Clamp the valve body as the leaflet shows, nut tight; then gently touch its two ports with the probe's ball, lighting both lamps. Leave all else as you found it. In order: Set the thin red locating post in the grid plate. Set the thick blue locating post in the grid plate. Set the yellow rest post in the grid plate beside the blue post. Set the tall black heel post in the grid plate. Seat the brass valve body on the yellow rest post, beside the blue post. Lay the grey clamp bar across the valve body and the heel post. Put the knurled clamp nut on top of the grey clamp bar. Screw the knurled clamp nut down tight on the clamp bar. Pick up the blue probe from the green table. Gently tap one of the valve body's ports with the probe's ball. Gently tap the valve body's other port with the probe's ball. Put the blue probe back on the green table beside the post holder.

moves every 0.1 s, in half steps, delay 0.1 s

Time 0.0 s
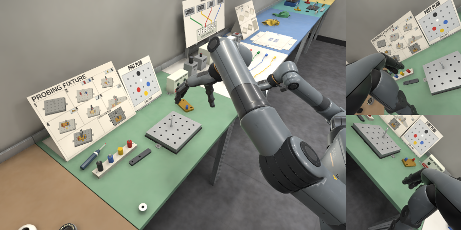C538 R609660480500600500407500536096t517487622i529606624m506607625r482607621e706660455 L529614418500600500593500464096t517513622i529394623m506393625r482393621e564584322

hold
L500498500
L500496500
Re503494495 L500492500e500492500
L500488500e498486499
R501502498e506488492 L501484498e500482500
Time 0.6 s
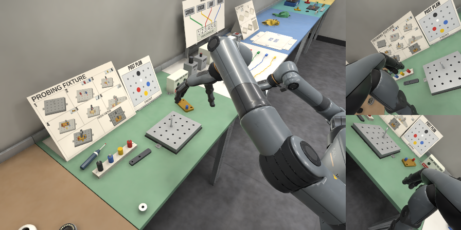C538 R609660480500600500407500536096t517487622i529606624m506607625r482607621e706660455 L528613418500600500593500464096t517513622i529394623m506393625r482393621e564584322

Re507488490 L501480498e500480500
Re508484489 L500476500e500476500
Re508480489 L500472500e500472500
Re509478487 L500470500e500470500
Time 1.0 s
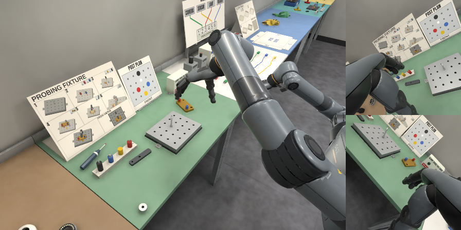C538 R609660480500600500407500536096t517487622i529606624m506607625r482607621e708657453 L529610417500600500593500464096t517513622i529394623m506393625r482393621e564579322

R500500500e510476485 L500466500e500466500
Re510474485 L500464500e500464500
Re510472485 L500462500e500462500
Re508470484 L501460498e500462500
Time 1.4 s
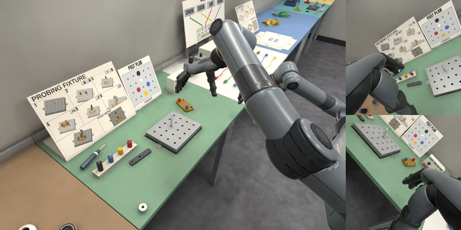C538 R609661480500600499407500536096t517487622i529606623m506607625r482607621e710652450 L528602418500600500593500464096t517513622i529394623m506393625r482393621e564572322

Re508470484 L501458498e500460500
Re508470484 L500456500e500458500
Re508468484 L500456500e502458501
Re508468486 L500454500e502458501
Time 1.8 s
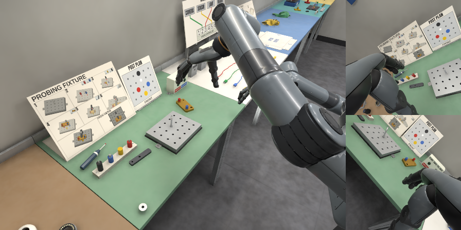C538 R609661480500600499407501536096t517487622i529606623m506607625r482607621e712645447 L529594417500600500593500465096t517513622i529394623m506393625r482393621e564563322

Re508468486 L500454500e502458501
Re508468486 L500456500e500458500
Re505466487 L500460500e500460500
Re505466487 L500460500e498460499
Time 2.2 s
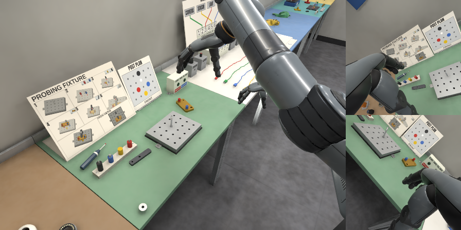C538 R609661480500600499407500536096t517487622i529606623m506607625r482607621e713638444 L529584418500600500593500464096t517513622i529394623m506393625r482393621e564554322

Re505466487 L501458498e498458499
Re505466487 L501458498e500456500
Re504466488 L500460500e500458500
Re501468489 L500462500e500460500
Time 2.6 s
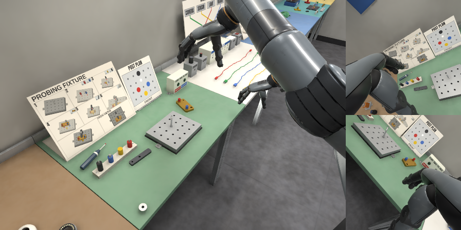C538 R609661480500600499407500536096t517487622i529606623m506607625r482607621e714631441 L529575418500600500593500464096t517513622i529394623m506393625r482393621e564545322

Re501470489 L500464500e498462499
Re501470489 L500466500e498462499
Re500472491 L500470500e498464499
R502498501e499476493 L498474499e498470499
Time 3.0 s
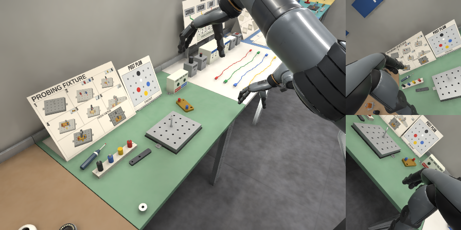C538 R609661480500600499407500536096t517487622i529606623m506607625r482607621e714624439 L529566418500600500593500464096t517513622i529394623m506393625r482393621e564536322

Re498482495 L500478500e498476499
Re500486496 L501480498e500482500
Re499488497 L501484498e500486500
L500488500e500488500
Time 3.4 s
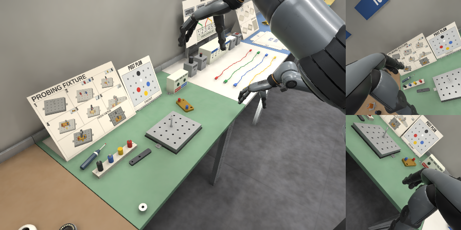C538 R609661480500600499407500536096t517487622i529606623m506607625r482607621e714619438 L529561418500600500593500465096t517513622i529394623m506393625r482393621e564531322

L500492500
hold
hold
L500498500
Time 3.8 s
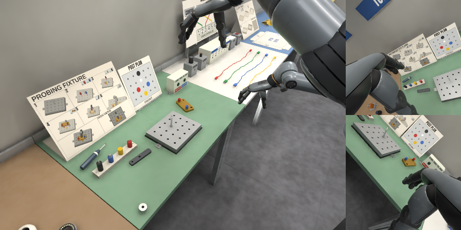C538 R609661480500600499407500536096t517487622i529606623m506607625r482607621e714618437 L529559418500600500593500465096t517513622i529394623m506393625r482393621e564529322

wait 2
B502500501
B510500503
B522500506
B534500510
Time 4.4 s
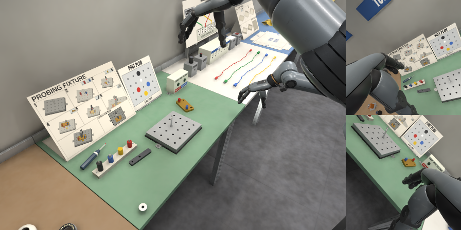C538 R609660480500600500407500536096t517487622i529606623m506607625r482607621e713618438 L528559417500600500594500465096t517513622i529394623m506393625r482393621e562529322

B545501514
B553501516
B559501517
B564501517
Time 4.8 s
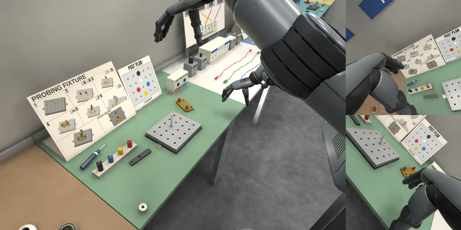C538 R585661485500600499405500532096t517487622i529606623m506607625r482607621e692618446 L507559419500600500595500468096t517513622i529394623m506393625r482393621e546529324

B565501518
B564501517
B560501517
R501498498 B554501516
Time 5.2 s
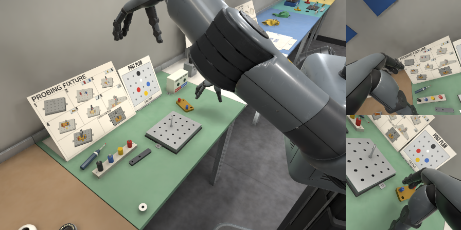C538 R552661490500600499404500527096t517487622i529606623m506607625r482607621e660618457 L477559420500600500596500473096t517513622i529394623m506393625r482393621e521529328

B545501513
B536500509
B524500505
B512500503
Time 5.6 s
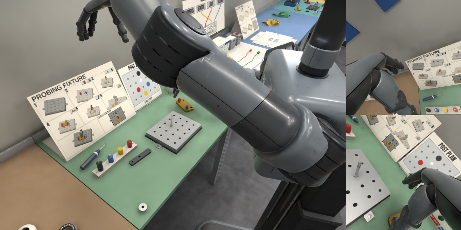C538 R526661492501600499403501523096t517487622i529606623m506607625r482607621e637618464 L454560419500600500597500477096t517513622i529394623m506393625r482393621e503529329

hold
hold
hold
hold
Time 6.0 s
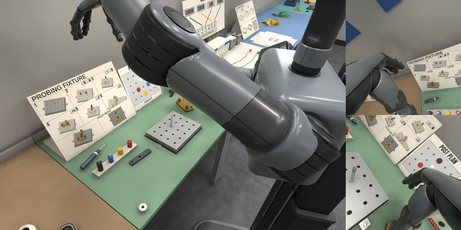C538 R523660493500600499402500522096t517487622i529606623m506607625r482607621e633618465 L452559419500600500598500478096t517513622i529394623m506393625r482393621e500529329

hold
hold
hold
hold
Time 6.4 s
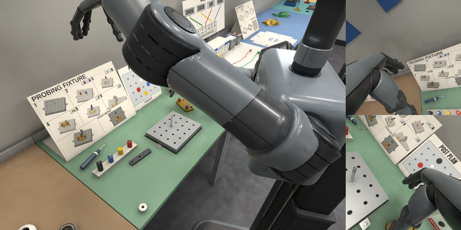C538 R523661493500600499402500522096t517487622i529606623m506607625r482607621e633618464 L452559419500600500598500478096t517513622i529394623m506393625r482393621e500529329

E504502
E523510
E550523
E573533
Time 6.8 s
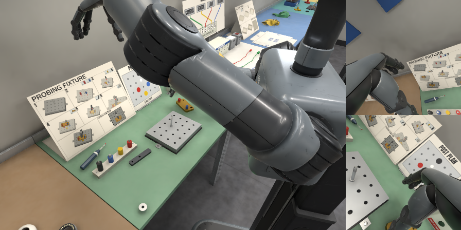C538 R523660492500600499402500522096t517487622i529606623m506607625r482607621e633618464 L452559419500600500598500478096t517513622i529394623m506393625r482393621e500529329

E577535
E558526
hold
hold
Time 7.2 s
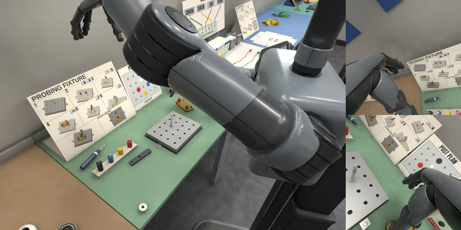C538 R523660492500600499402500522096t517487622i529606623m506607625r482607621e633618464 L452559419500600500598500478096t517513622i529394623m506393625r482393621e500529329

hold
hold
hold
hold
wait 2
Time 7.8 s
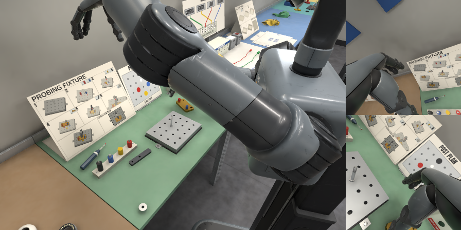C538 R523660492500600499402500522096t517487622i529606623m506607625r482607621e633618464 L452559419500600500598500478096t517513622i529394623m506393625r482393621e500529329

Rr501487501
Rr503461495
Rr505440469
Rr504450452
Rr501476454
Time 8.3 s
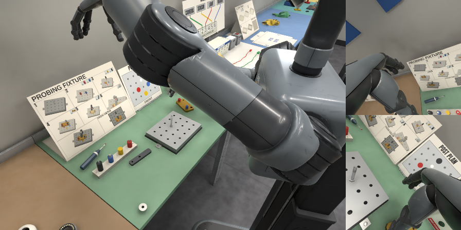C538 R523660492500600499402500522096t517487622i529606623m506607625r486564613e633618464 L452559419500600500598500478096t517513622i529394623m506393625r482393621e500529329

hold
hold
R475502473t500501500i500499500m500499500
R450504444t500506502i499494501m500493500r500500499
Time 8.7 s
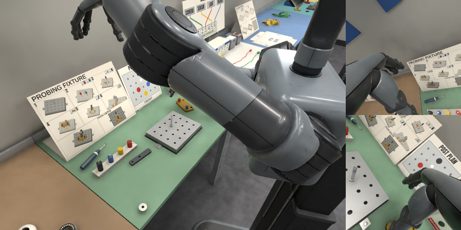C538 R523660492500600499402500522096t517487622i529606623m506607625r487540568e633618464 L452559419500600500598500478096t517513622i529394623m506393625r482393621e500529329

R430504424t500512502i499489501m500488500
R419504412t500514501i499486501m500488500
R413504406t500511500i499488500m500488500
R414504408t500509499i499489500m500488500
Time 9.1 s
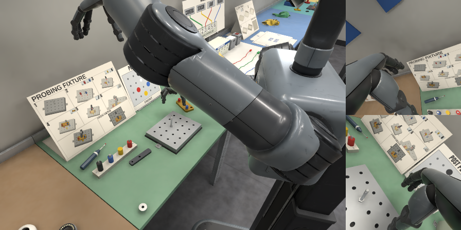C538 R509661477500600500403500522080t517499624i528594625m506596625r487540567e622625466 L452559419500600500598500478096t517513622i529394623m506393625r482393621e500529329

R413504406t500511500i499489500m500488500
R415504405t500512500i499490500m500488500
R415504405i500498500m500498500r500500499
R413504406t500499500i500499500m500499500r500499500
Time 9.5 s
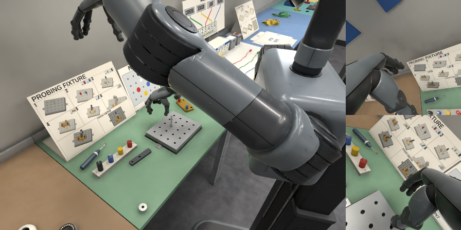C538 R493662460501600500403501522056t517509624i527582625m506583625r487540567e602634465 L452559419500600500598500478096t517513622i529394623m506393625r482393621e500529329

R413504406t500502500i500498500m500498500r500500501
R416506407t500507499i500494499m500494499r500500499
R427508416t500501500i500498500m500498500r500501500
R440512432t500504500i500498500m500497500
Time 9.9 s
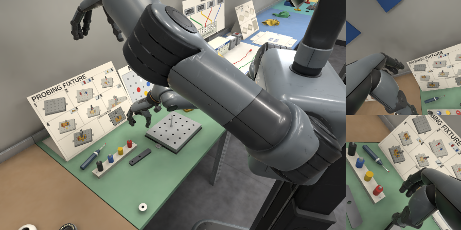C538 R472664437501600500403501522044t517516624i526577625m506578624r487540567e579639458 L452559419500600500598500478096t517513622i529394623m506393625r482393621e500529329

R465528461t500499500i500501500m500501500
R489538486
R500528500i500501500m500501500
R501510502t500499500
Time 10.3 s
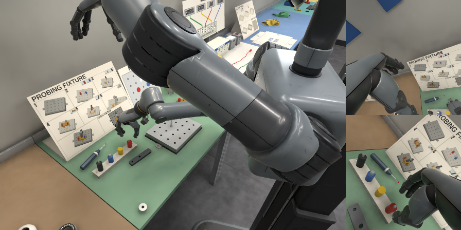C538 R463669427501600500403501522042t517518623i526576624m506577624r487541567e570640452 L452559419500600500598500478096t517513622i529394623m506393625r482393621e500529329

hold
hold
R498522501t500502500i500498500m500498500
R495544503t500503500i500499500m500499500
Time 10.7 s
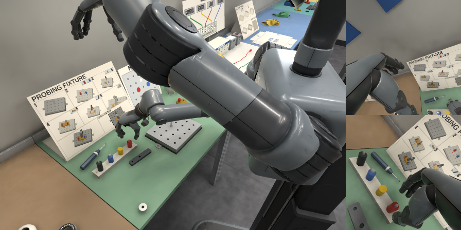C538 R464670427500600500402500522043t517517623i526577625m506577624r487541567e571640452 L452559419500600500598500478096t517513622i529394623m506393625r482393621e500529329

R495548503t501512499i500495500m500495499r500500498
R498540501t500504500m500496500r500499500
R500528500t500506500i499491500m500491500
R500518500t499508501i499488500m500489501r500500501
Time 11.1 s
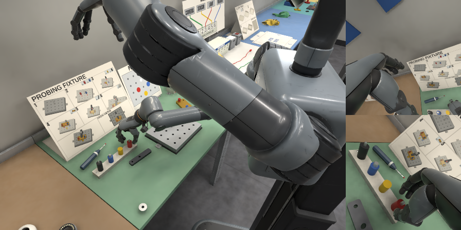C538 R463679428500600500402500522031t518525623i526573625m506573624r487540566e572641451 L452559419500600500598500478096t517513622i529394623m506393625r482393621e500529329

Rt499509500i499488500m500489500
Rt500508500i499495500m500495500
Rt500501500m500497500
R501500502t502512497i500494498m500495498r500500498
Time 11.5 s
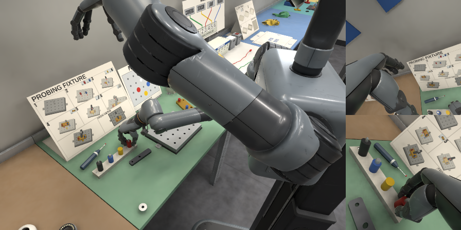C538 R463682428500600500402500522016t516530624i525562625m506562625r487540567e572641451 L452559419500600500598500478096t517513622i529394623m506393625r482393621e500529329

Rt503522492i499488496m500490495r500500497
Rt503527489i499486495m500488494r500500497
R500488500t503524490i499487495m500489495r500500497
R500470500t503525490i499485495m500488495r500500497
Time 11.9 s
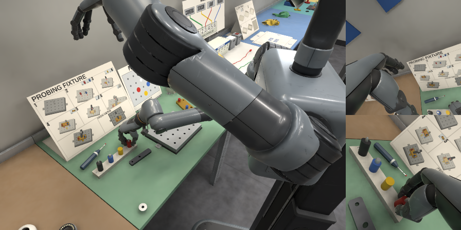C538 R463682428500600500402500522013t517532623i525561625m506561624r487540564e572641451 L452559419500600500598500478096t517513622i529394623m506393625r482393621e500529329

R519458507501500502500t503526490m500487494r500500497
R553458520502500503500i499484494r500500497
R588468534500500504500
R610484541500500504500t503525491i499486495m500488495r500501497e615490535
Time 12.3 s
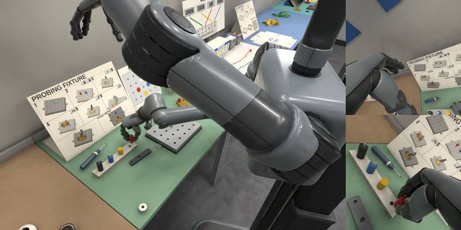C538 R468674430499600501403499522013t517532623i525561625m506561624r487541560e577641453 L451559419500600500598500478096t517513622i529394623m506393625r482393621e500529329

R620494546500500504500
R622498545500500504500t503524491m500489495
R618498543502500503500t503523491i499487495r500501499
R609498540502498503500t503523492
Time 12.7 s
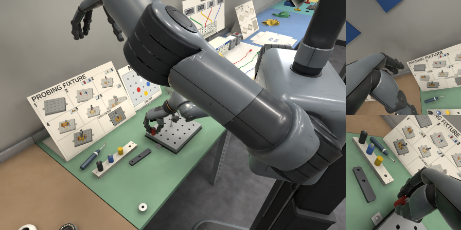C538 R492672439494600501403494522013t517532623i525561625m506561624r487541558e605637459 L452559419500600500598500478096t517513622i529394623m506393625r482393621e500529329

R584506531502498503500t503522492r500501499
R553518520501500502500
R528522510
R510516505
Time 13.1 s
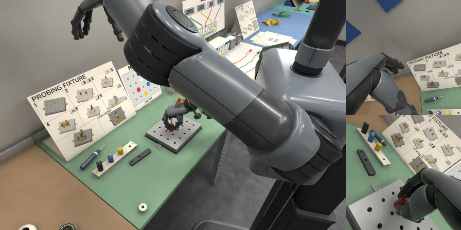C538 R511673446492600502403491522013t517532623i525561625m506561624r486543556e626628459 L452559419500600500598500478096t517513622i529394623m506393625r482393621e500529329

hold
R500502500
R502500499
hold
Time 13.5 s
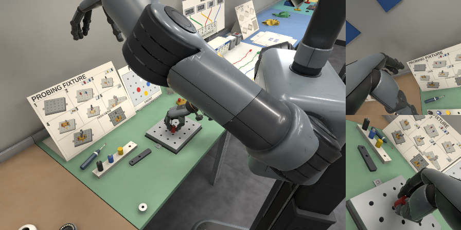C538 R512675447492600502403492522013t517532623i525561625m506561624r486543556e628627459 L452559419500600500598500478096t517513622i529394623m506393625r482393621e500529329

hold
R500502500502500499500
R497504499503500498500
R498508497503500498500
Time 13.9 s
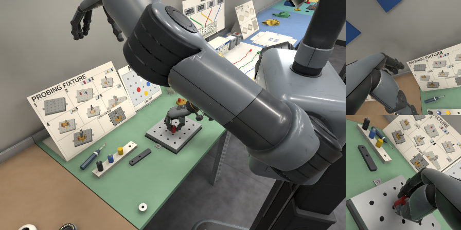C538 R512676447492600502403492522013t517532623i525561625m506561624r486543556e628627459 L452559419500600500598500478096t517513622i529394623m506393625r482393621e500529329

R499510498
R500508500
R500508500
R502510499
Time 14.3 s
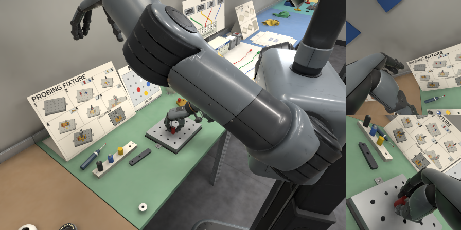C538 R512677447493600504403493522013t517532623i525561625m506561624r486543556e627628458 L452559419500600500598500478096t517513622i529394623m506393625r482393621e500529329

R500510500
R500508500
R500508500
R502506499
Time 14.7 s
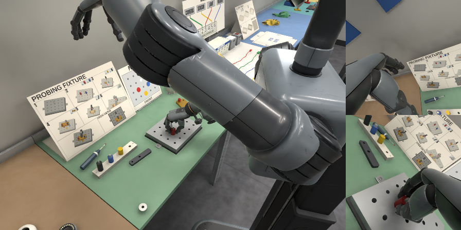C538 R512679447493600504403493522013t517532623i525561625m506561624r486543556e627629457 L452559419500600500598500478096t517513622i529394623m506393625r482393621e500529329

hold
Rt501512497i499493498m500495498
R500500500t500499500i500499500m500499500
Ri500501500m500501500
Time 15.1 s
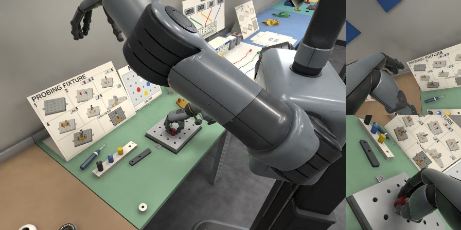C538 R512680447493600504403493522013t517531623i525561625m506561624r486543556e627629457 L452559419500600500598500478096t517513622i529394623m506393625r482393621e500529329

Rt500499500i500502500m500502500
Rt500499500i500502500m500502500
Rt500498500i500502500m500502500
Rt500492500i501509500m500508500r500499504
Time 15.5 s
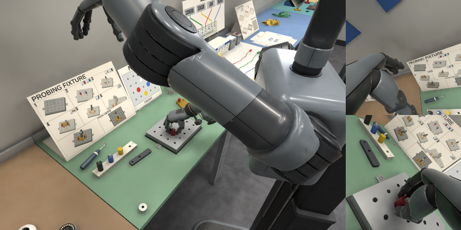C538 R512680447493600504403493522018t516529624i525564625m506564625r486543556e627629457 L452559419500600500598500478096t517513622i529394623m506393625r482393621e500529329

Rm500509500r500499505
Rm500506500r500499505
Rr500499505
Rr500499505
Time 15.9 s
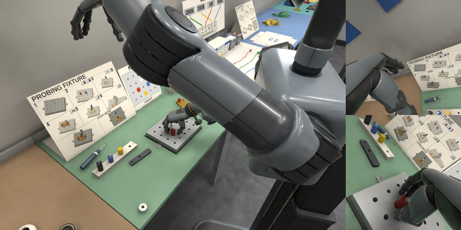C538 R512680447493600504403493522034t516522624i526572625m506572625r487541562e627629457 L452559419500600500598500478096t517513622i529394623m506393625r482393621e500529329

Rr500499504
hold
hold
R500478500
R495460496t501498500i500502500m500502500e490494518
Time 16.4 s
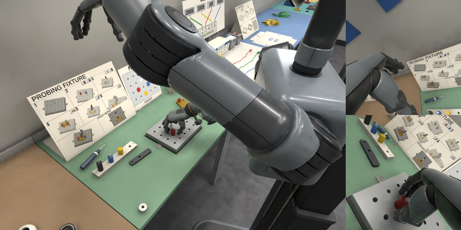C538 R512680447493600504403493522034t516521624i526572625m506572625r487540566e627629457 L452559419500600500598500478096t517513622i529394623m506393625r482393621e500529329

R464460478499502498500t501495500i500504500m500505500
R430472457498504497500t500496500
R407484444498504497500
R398494437500504496500
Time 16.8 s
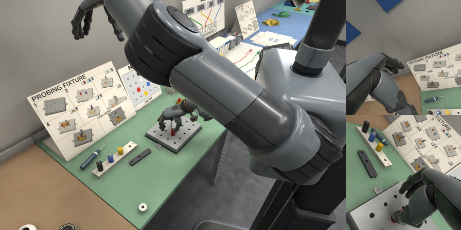C538 R505673442494600503403494523042t517518624i526576625m506576625r487540566e618633459 L453559419500600500598500478096t517513622i529394623m506393625r482393621e500529329

R397496436498504497500
R397494436499504498500
R400494436499504498500
R400496436497504499500
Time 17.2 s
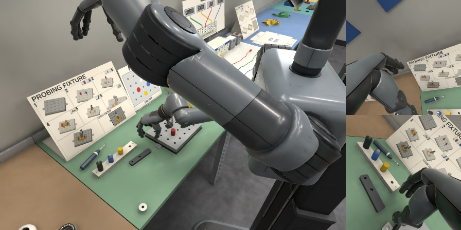C538 R482672429497600502404497526043t517517624i526576625m506577625r487540566e590643452 L452559419500600500598500478096t517513622i529394623m506393625r482393621e500529329

R400496436497506499500
R401496438499506498500
R411496443499504498500e404478462
R424498452497502499500e415468486
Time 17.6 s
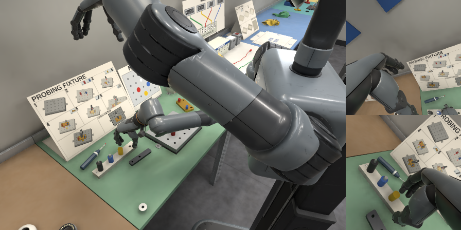C538 R460671415499600502405499530043t517517624i526576625m506577625r487540566e566643441 L452559419500600500598500478096t517513622i529394623m506393625r482393621e500529329

R441498464497502499500e433468496
R458498475e451474498
R478500488e475486502
R493500497
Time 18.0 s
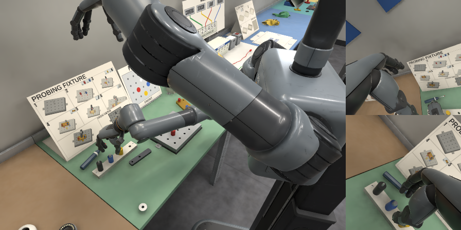C538 R447670406501600501405501532043t517517624i526576625m506577625r487540566e550636439 L452559419500600500598500478096t517513622i529394623m506393625r482393621e500529329

hold
hold
R502522503498502501500t500504500i500496500m500497500
R502542503t500505499i500497499m500498499
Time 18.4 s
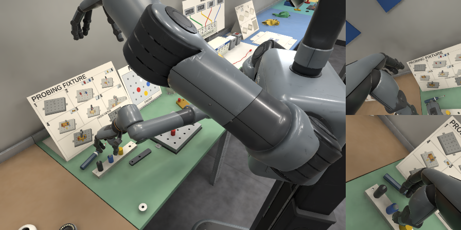C538 R446670406501600500405500532043t517517624i526576625m506577625r487540566e549636439 L452559419500600500598500478096t517513622i529394623m506393625r482393621e500529329

R502546503t501512498i500494499m500494499r500500498
R501538502t500504500i500496500m500495500r500500501
R500526500t500507501i499491501m500491501r500500501
R500516500t500507501i499489500m500489500
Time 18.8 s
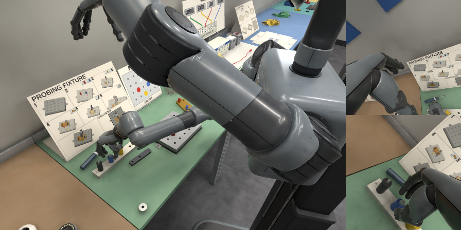C538 R446679406500600500405501532029t517526623i526571624m506572624r487540566e551637438 L452559419500600500598500478096t517513622i529394623m506393625r482393621e500529329

R500508500t500510500i499492500m500489500
Rt500498500i499494500m500494500
Rt500504499i500496499m500499499
Rt502516495i499492497m500496497r500500497
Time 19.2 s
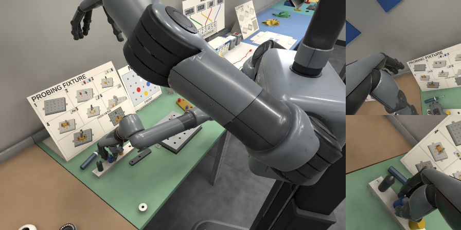C538 R446681406500600500405500532016t517529624i525562625m506561625r487540567e551637438 L452559419500600500598500478096t517513622i529394623m506393625r482393621e500529329

R500498500t502522493i499491497m500494497
R500484500t503522493i499491497m500493497r500500497
R501464502t503522493i499489496m500492497r500500497
R508436505t503519494m500493497r500500497
